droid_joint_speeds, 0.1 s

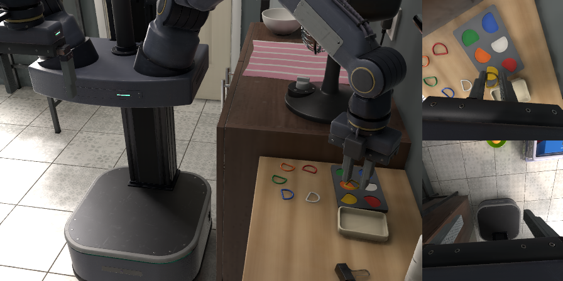R joints -31 43 4 79 -20 71 43, 473 29 213, 0 0 -100, 0 -100 0, 110. L joints 30 48 -30 60 5 61 99, 438 619 54, -6 4 -100, 53 85 0, 24. Torso joints 452. Camera 1110 462 547, -83 -15 -54, -18 98 0

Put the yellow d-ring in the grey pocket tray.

[0.00, 0.00, 0.00, 0.00, 0.00, 0.00, 0.00, 0.00, 0.00, 0.00, 0.00, 0.00, 0.00, 0.00, 0.00, 1.00, 0.000]
